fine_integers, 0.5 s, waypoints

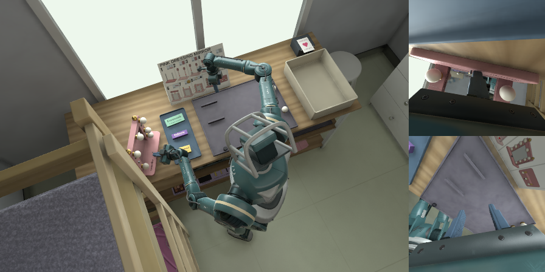R 437 -464 203, -26 11 -96, 27 -95 -18, 54. L 632 27 37, 84 17 -51, -21 98 -3, 0. Base. Camera -21 467 1800, 22 -35 -91, -90 -43 -6
43682,-46400,20346,-29397,-4348,3700,5352,63183,2716,3662,-2449,20979,993,0,0,0,0

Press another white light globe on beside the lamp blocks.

36996,-56487,16834,-29838,-5140,7109,5352,62713,3524,611,-2576,21667,1182,36,3,1,0
